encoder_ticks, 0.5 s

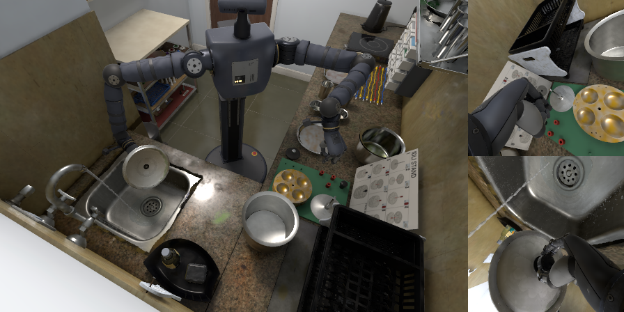R joints 25 93 -103 81 -127 -75 17, 326 -542 121, 78 46 42, 36 21 -91, 31, tips 15 27 124, 24 70 125, 6 74 125, -10 43 56, -22 42 51. L joints 97 50 -97 108 59 -71 69, 585 208 244, 1 0 -100, -100 -9 0, 0, tips 21 -44 80, 17 -47 124, 6 -44 75, -10 -40 66, -22 -39 60. Torso joints 770. Base. Camera 1012 -303 1028, -56 16 -81, 26 96 1
2336,3107,873,2967,608,1199,2242,31,15,27,124,24,70,125,6,74,125,-10,43,56,-22,42,51,3151,2619,939,3277,2721,1244,2839,0,21,-44,80,17,-47,124,6,-44,75,-10,-40,66,-22,-39,60,770,0,0,2048

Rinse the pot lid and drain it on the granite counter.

2336,3107,873,2969,608,1198,2242,16,18,55,114,22,55,121,6,60,121,-10,43,56,-21,41,51,3151,2620,939,3278,2720,1245,2839,0,21,-44,80,17,-48,125,6,-44,74,-10,-40,66,-22,-39,60,770,0,0,2048
